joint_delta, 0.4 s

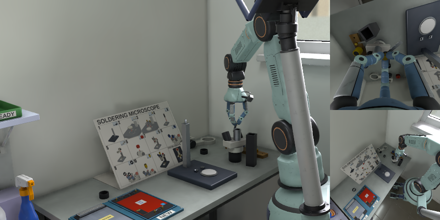R joints 50 -2 120 9 56 -78, 224 -267 194, -1 0 -100, 92 39 -1, 7, tips 0 -11 146, 10 6 146, -10 6 147. Torso joints 195. Base. Camera -147 1405 673, 37 -90 -24, -93 -37 -4

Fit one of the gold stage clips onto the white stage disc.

R368504531490448385493t500515492i483490489m518489489 B500500500
